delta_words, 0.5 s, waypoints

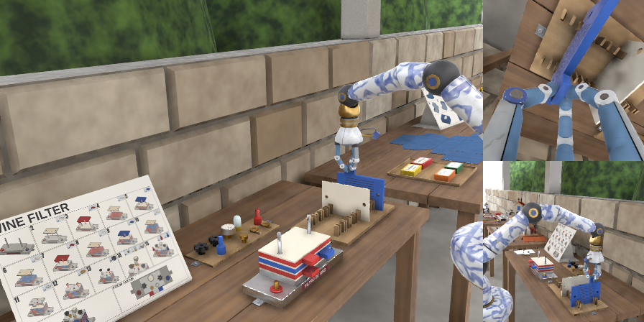R 346 484 1528, 1 100 1, -64 1 -77, 5, tips 0 -16 146, 7 6 143, -3 5 145. Base. Camera 630, -1 28 96, 100 5 0

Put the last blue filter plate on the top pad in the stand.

R left 17 up 115 near 16 cw 3 tipleft 4 open 40t500537472i465478461m536475453 B500500500
